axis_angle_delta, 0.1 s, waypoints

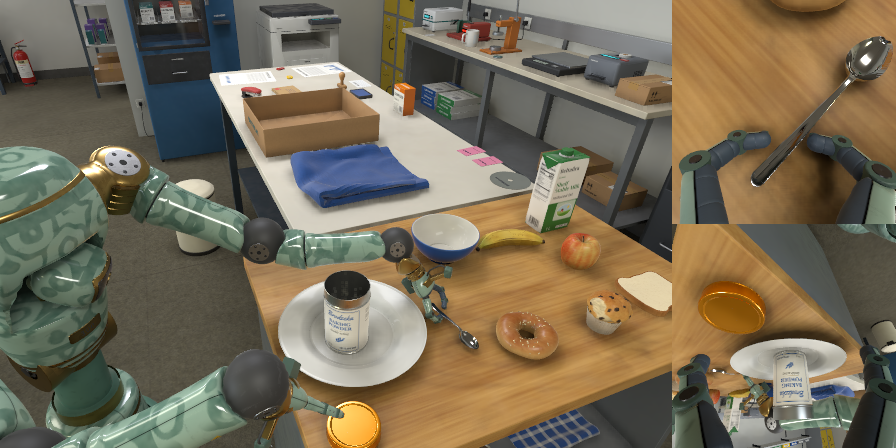R 473 17 1003, -4 53 -85, -100 -6 0, 83, tips 0 -57 92, 0 57 93. L 602 365 910, 63 0 -77, 0 -100 0, 22, tips 0 20 84, 0 -13 85. Camera 679 -316 1536, -35 77 -54, 91 41 0

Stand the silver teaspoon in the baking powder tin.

right position: 0.0 0.0 0.0; rotation: 0.26 0.14 -0.95 0.2; gripper: 8.2; index: 0.0 0.0 0.0
left position: 0.0 0.0 0.0; rotation: 0.05 -0.12 0.99 0.9; gripper: 1.6; thumb: 0.0 0.1 0.0; index: 0.0 0.9 0.0
